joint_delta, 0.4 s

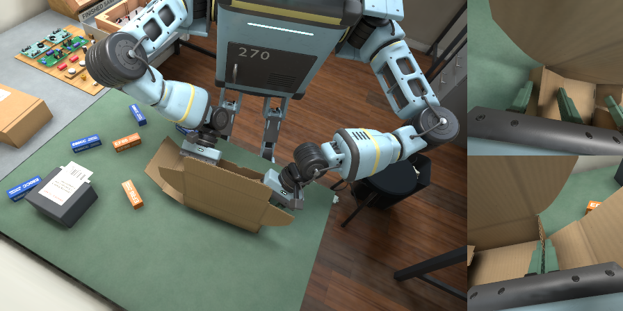R joints 115 20 -143 127 -162 91 -34, 451 -177 50, 80 -17 -58, -21 -98 -1, 2. L joints 95 31 -96 104 57 -51 69, 509 30 64, 33 -41 -85, -29 -90 33, 45. Torso joints 451. Base. Camera 839 -95 777, -58 4 -82, -10 99 12

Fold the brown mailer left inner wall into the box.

R487490490489482520508498 L481503492483488516485481 T499 B500500500
